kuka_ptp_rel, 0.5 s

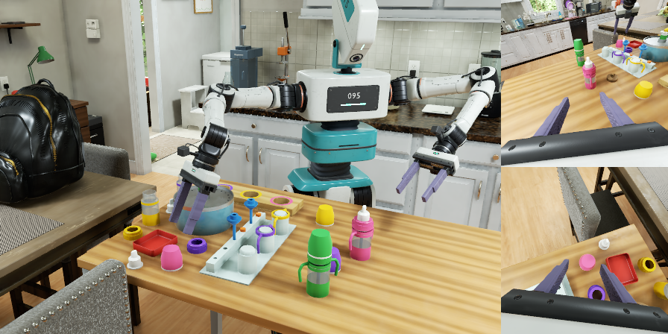R joints 108 61 -123 56 -97 69 67, 542 -675 130, 16 -41 -90, -93 -36 0, 77. L joints 110 41 -130 106 -29 5 -54, 544 27 156, 40 -75 -53, -88 -47 0, 75. Torso joints 400. Base. Camera 1735 -760 715, -92 22 -33, 23 97 0

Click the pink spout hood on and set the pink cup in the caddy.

R: PTP_REL {A1 -5.34, A2 2.26, A3 0.00, A4 -1.95, A5 -0.75, A6 -9.64, A7 -6.29}
